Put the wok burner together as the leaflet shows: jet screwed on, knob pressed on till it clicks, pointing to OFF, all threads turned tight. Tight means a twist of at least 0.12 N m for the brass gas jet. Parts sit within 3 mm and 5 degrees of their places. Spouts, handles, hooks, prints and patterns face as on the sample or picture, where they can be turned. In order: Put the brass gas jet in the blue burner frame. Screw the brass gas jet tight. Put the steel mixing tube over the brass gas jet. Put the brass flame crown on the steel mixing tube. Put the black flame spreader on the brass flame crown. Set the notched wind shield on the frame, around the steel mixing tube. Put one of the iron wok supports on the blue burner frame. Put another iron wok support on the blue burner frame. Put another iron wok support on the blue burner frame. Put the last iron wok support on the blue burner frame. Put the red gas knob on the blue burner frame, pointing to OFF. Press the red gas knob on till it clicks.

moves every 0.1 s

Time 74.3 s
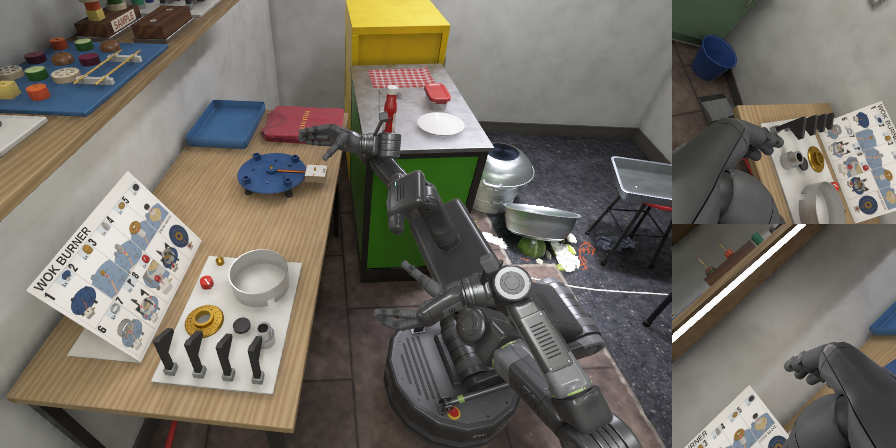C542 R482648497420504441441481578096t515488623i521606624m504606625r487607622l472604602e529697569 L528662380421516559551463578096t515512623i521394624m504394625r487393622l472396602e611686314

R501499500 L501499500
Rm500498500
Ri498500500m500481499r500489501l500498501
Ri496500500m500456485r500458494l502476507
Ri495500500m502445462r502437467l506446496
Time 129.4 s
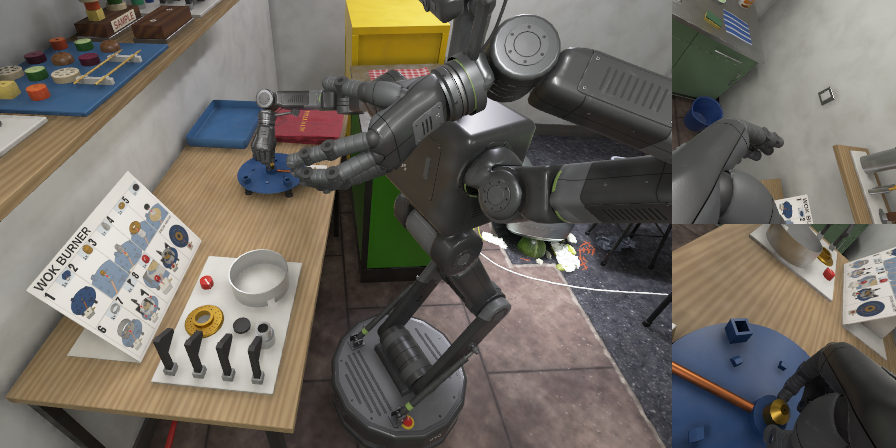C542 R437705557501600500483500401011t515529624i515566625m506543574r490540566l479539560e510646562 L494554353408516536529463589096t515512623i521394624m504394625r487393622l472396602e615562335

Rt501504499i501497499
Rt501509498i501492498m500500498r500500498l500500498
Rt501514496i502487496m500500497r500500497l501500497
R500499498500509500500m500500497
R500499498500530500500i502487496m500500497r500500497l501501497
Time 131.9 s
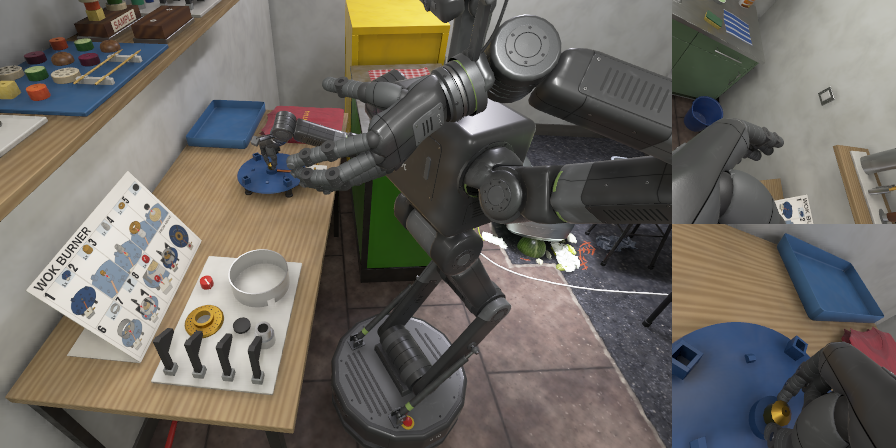C542 R437705557501600500430500572011t515529624i515565625m506545563r490542556l478541551e529678537 L494554353408516536529463589096t515512623i521394624m504394625r487393622l472396602e615562335

R500499500499444500500t499499500i500501500
R500500500499441500500t499499500
R500500500499442500500
R499500500499443500500
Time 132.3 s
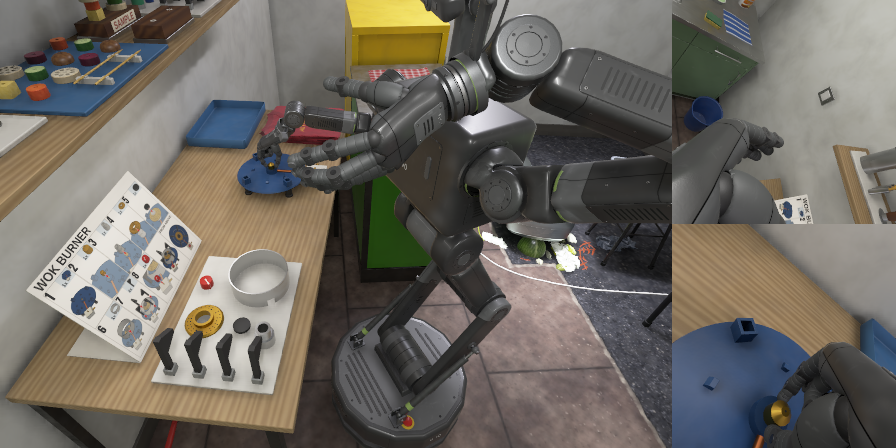C542 R437705557501600501400501502013t514528624i515566625m506545563r490542556l478541551e538664552 L494554353408516536529463589096t515512623i521394624m504394625r487393622l472396602e615562335

R499499500499444500500m500500501r500500501e488467528
R499499500499445500500i500499500
R500500499499444500500
R500499499499442500500t500499500m500500502r500499501l500499501
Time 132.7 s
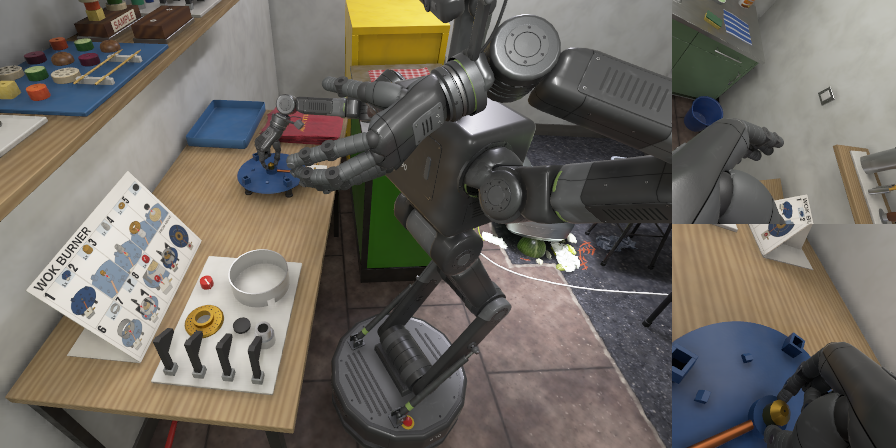C542 R437705557501600501426502433013t514528624i515566625m506545564r490542557l478541551e530653561 L494554353408516536529463589096t515512623i521394624m504394625r487393622l472396602e615562335

R500499498499441500500t501499500i500501500m500498504r500499502l500499503
R499499498499442500500
R499498499499459500500i500501500m500499503r500500502l500500503
R499498500500481500500t500499500m500500502r500500502l500500503
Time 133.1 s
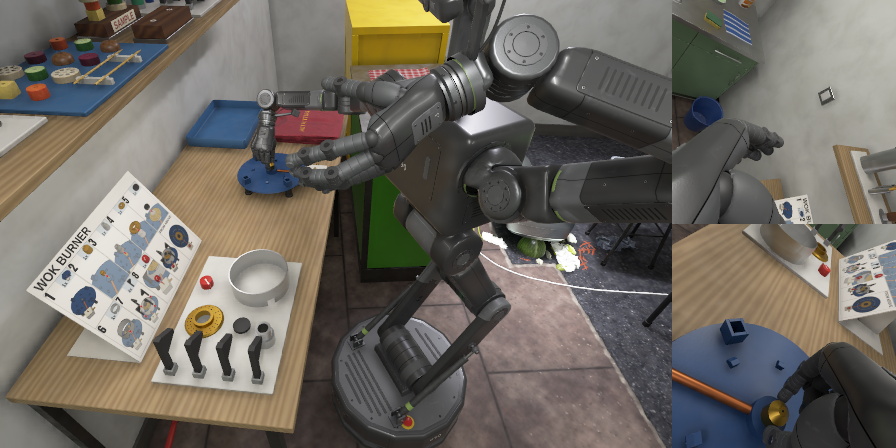C542 R437705557501600500482500402013t515527624i515567625m506543568r490541559l478540555e511646562 L493554353408516536529463589096t515512623i521394624m504394625r487393622l472396602e615562335

Rm500500502l500500503
R501499499m500500502r500500502
R501499499500500500500m500500502r500500502l501500502
Rm500500502r500500502
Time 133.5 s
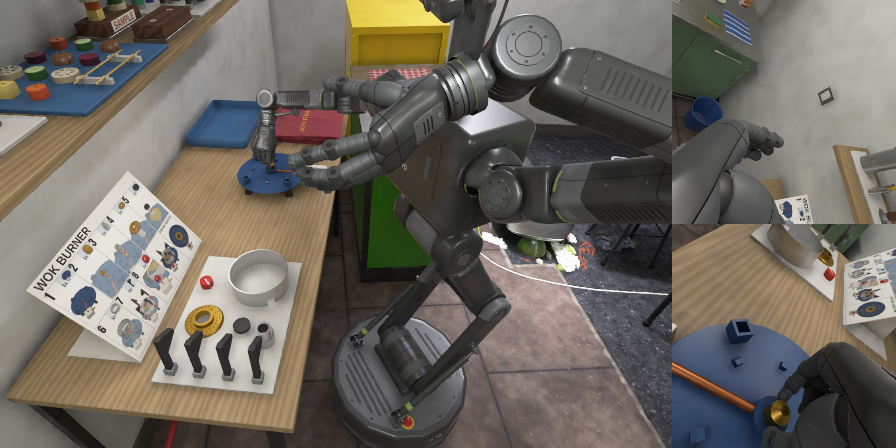C542 R438705557501600500483500401014t515526624i515567625m507542570r490541562l478540558e510645562 L494554353408516536529463589096t515512623i521394624m504394625r487393622l472396602e615562335

Rm500500502r500500502
Rt500504500i500496500m500501504r500499504l500499502
Rt500505500
Rt500501500i500499500
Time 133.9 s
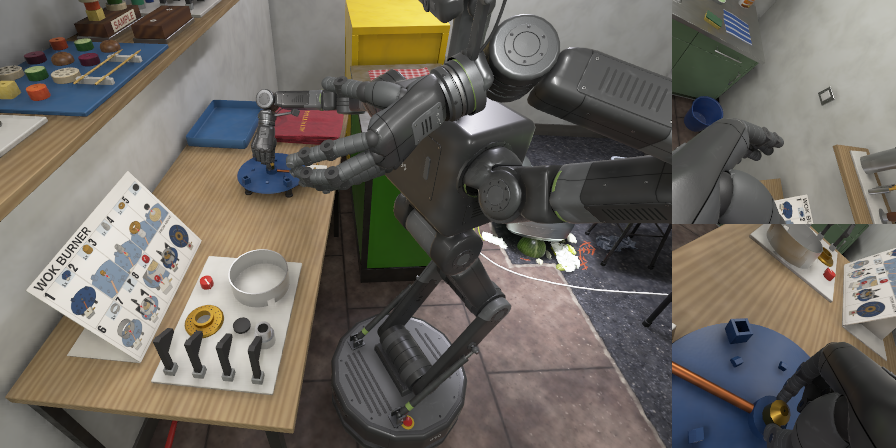C542 R437705557501600500483500401011t515529624i515565626m507543574r490540566l478539560e510646562 L494554353408516536529463589096t515512623i521394624m504394625r487393622l472396602e615562335

Rt501505499i501495499m500501500r500500499l501500499
Rt501510497i501489497m500500497r500500497l501500497
Rt502514496i502486496
R499499498500509500500m500500497r500500497l501500497
R499499498500530500500t501513497i502487496m500500497r500500497
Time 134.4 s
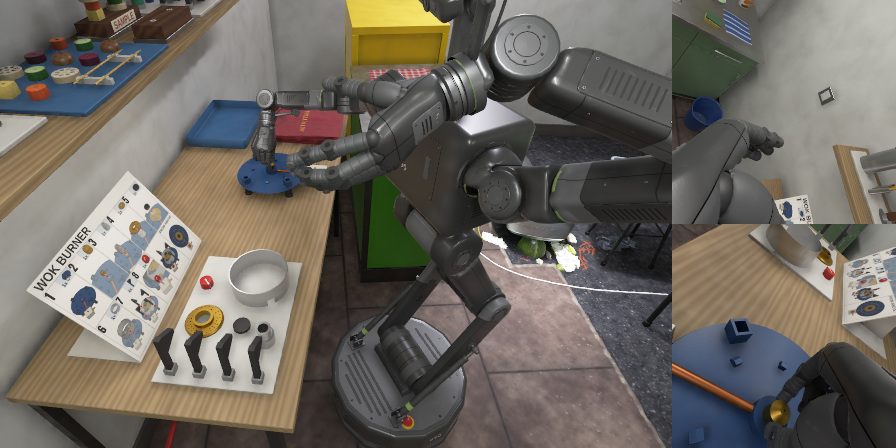C542 R437705557501600500480500402008t515530624i516563625m507543571r490540563l479539557e511646562 L493554353408516536529463589096t515512623i521394624m504394625r487393622l472396602e615562335

R500499499501550500500m500500497r500500497l500500498
R500499499501560500500t501514496m500500497r500500497l500500498
R500499499501561500500m500500497r500500497l500500498e550522489
R499499499501557500500e540526482
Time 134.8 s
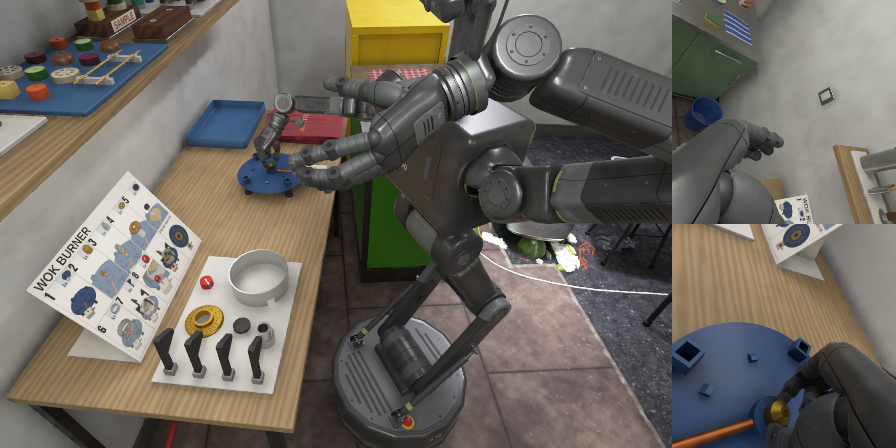C542 R437705557502600500420502440008t513530624i516563625m507544567r491540559l479539554e529653561 L494554353408516536529463589096t515512623i521394624m504394625r487393622l472396602e615562335

R499499499501556501500t504513496m500500497r500501498l500501498
R499499499501555501500e520528477
R499499498501555500500
R499499498500558500500t502513496m500501498r499501499l500501499
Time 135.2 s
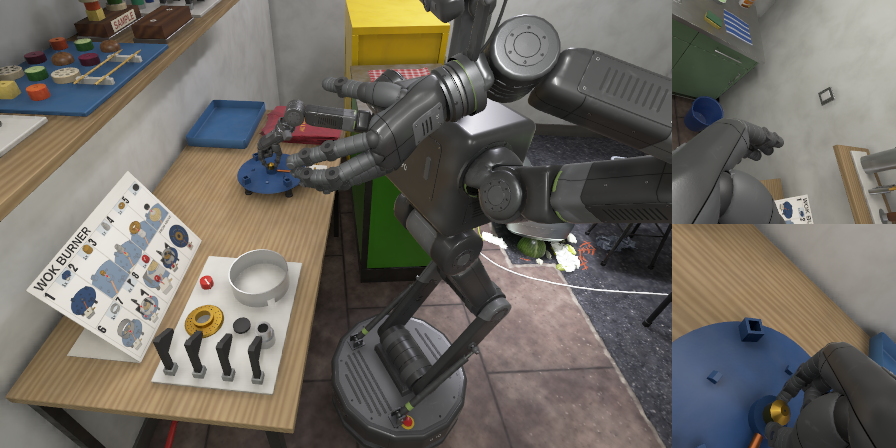C542 R437705557501600500401501511008t515531624i515563625m507544565r491541557l479540552e538664552 L494554353408516536529463589096t515512623i521394624m504394625r487393622l472396602e615562335

R499499499501561500500
R499499499501562500500
R499499499501561499500r500501499l500501499
R499498498501543499500
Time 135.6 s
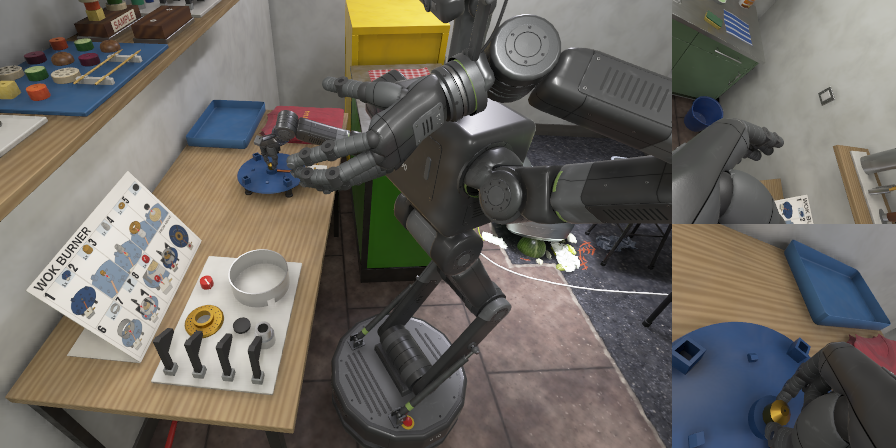C542 R437705557500600500440500580008t515530624i515563625m507545563r490542557l478541551e528678537 L494554353408516536529463589096t515512623i521394624m504394625r487393622l472396602e615562335

R499498498501521499500
hold
hold
hold
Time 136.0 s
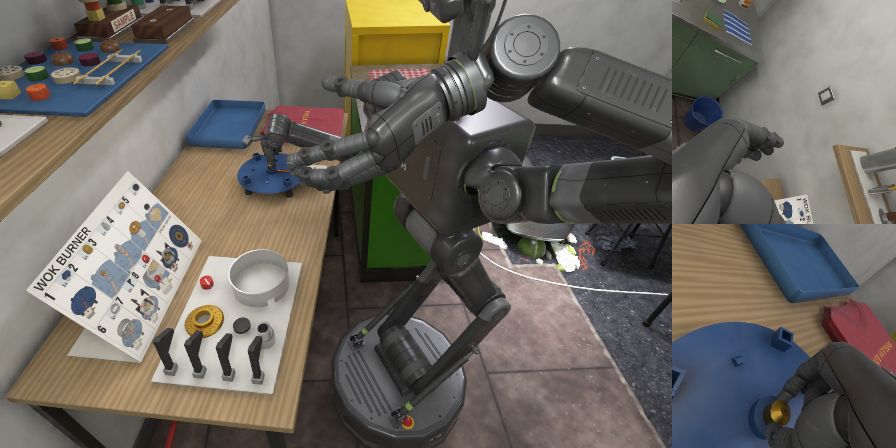C542 R437705557500600500456500590008t514531624i515563625m507545563r490542556l478542551e524680534 L494554353408516536529463589096t515512623i521394624m504394625r487393622l472396602e615562335

hold
hold
R499497499
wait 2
R499498499500492500500t502508498i501492498r500501500
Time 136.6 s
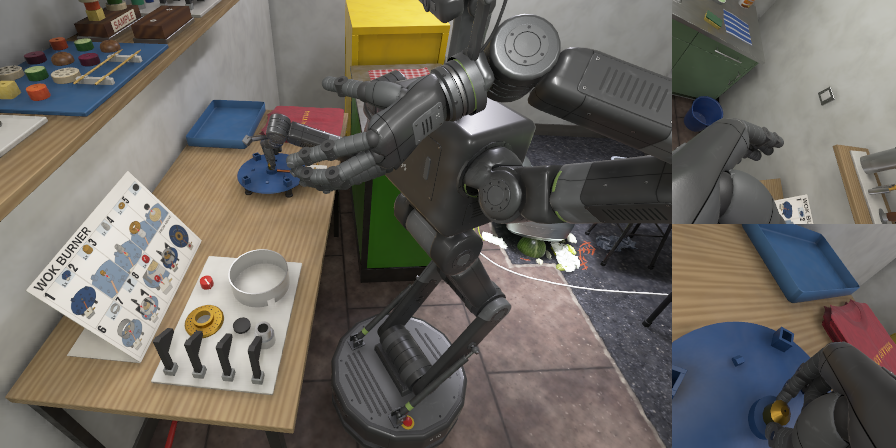C542 R437705557501600500455500589008t514531624i515563625m507545563r490542556l478542551e524680534 L494554353408516536529463589096t515512623i521394624m504394625r487393622l472396602e615562335

R499498499500482500500t500501500i500499500r500501500
R499498499500466500500t500499500i500501500r500499500
R499499499499452500500t499499500i500501500r500499500
R500499499499444499500t499499500i500502500
